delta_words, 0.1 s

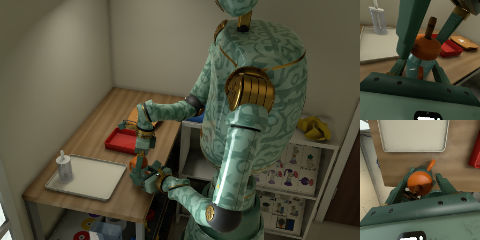R -110 819 990, -15 98 -11, -1 11 99, 79. L -108 862 990, -71 23 67, 69 0 73, 62. Base. Camera 909, 3 53 85, 100 -5 0

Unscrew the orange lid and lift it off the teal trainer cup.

R down 1 away 1 cw 1 tipright 1 L away 1 tipaway 0 B500500500
